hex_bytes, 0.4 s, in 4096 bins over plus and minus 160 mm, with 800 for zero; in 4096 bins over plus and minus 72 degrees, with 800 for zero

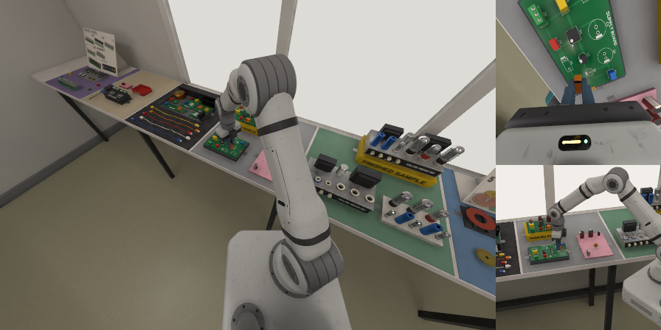R -88 610 591, 1 100 0, 76 -1 65, 11. Base. Head 0 53. Camera 682, 0 80 60, 100 0 0

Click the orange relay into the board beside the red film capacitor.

92F7338977FE7FD633FFE800800800800800
